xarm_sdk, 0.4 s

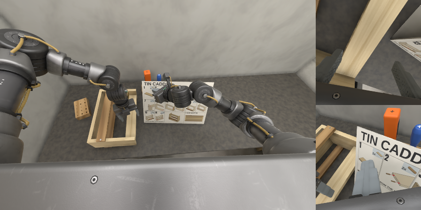R 525 3 262, 63 53 -57, 64 -77 -1, 0. L 427 153 145, -10 -9 -99, 32 -95 5, 86. Base. Camera 119 -3 765, 53 -2 -85, -3 -100 0
right.set_servo_cartesian([524.8, 3.2, 261.7, -179.5, -55.3, 39.7])
right.set_gripper_position(0)
left.set_servo_cartesian([427.5, 153.5, 144.6, 177.0, 7.1, 18.5])
left.set_gripper_position(663)
base.move(0.0, 0.0, 0.0)

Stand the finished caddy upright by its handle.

right.set_servo_cartesian([524.4, 3.5, 261.5, -179.5, -55.3, 39.7])
left.set_servo_cartesian([473.9, 157.7, 122.7, 184.3, 0.1, 3.0])
